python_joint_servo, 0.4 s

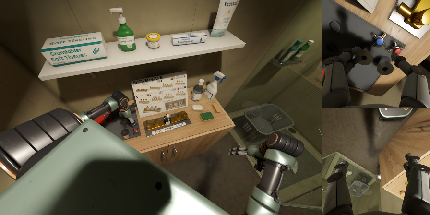R joints 11 4 103 5 -114 -89, 461 -256 1013, 0 0 -100, 0 100 0, 126, tips 0 -75 146, 12 74 147, -12 74 147. L joints -17 47 101 45 -81 82, 346 451 932, 0 0 -100, -27 -96 0, 69, tips 0 43 145, 12 -42 146, -12 -43 146. Torso joints 909. Base. Head 32 54. Camera 115 41 1661, 50 31 -81, 53 -85 0
right.servo_j([0.186, 0.072, 1.795, 0.079, -1.981, -1.553])
right.gripper.move(0.126)
right.move_thumb(0.000, -0.075, 0.146)
right.move_index(0.012, 0.074, 0.147)
right.move_middle(-0.012, 0.074, 0.147)
left.servo_j([-0.289, 0.815, 1.754, 0.787, -1.409, 1.433])
left.gripper.move(0.069)
left.move_thumb(0.000, 0.043, 0.145)
left.move_index(0.012, -0.042, 0.146)
left.move_middle(-0.012, -0.043, 0.146)
torso.move(0.909)
base.move(0.000, 0.000, 0.000)
head.move(0.557, 0.943)

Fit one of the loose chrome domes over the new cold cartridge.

left.servo_j([-0.379, 0.941, 1.679, 0.911, -1.251, 1.467])
left.move_thumb(0.000, 0.044, 0.145)
left.move_index(0.012, -0.043, 0.146)
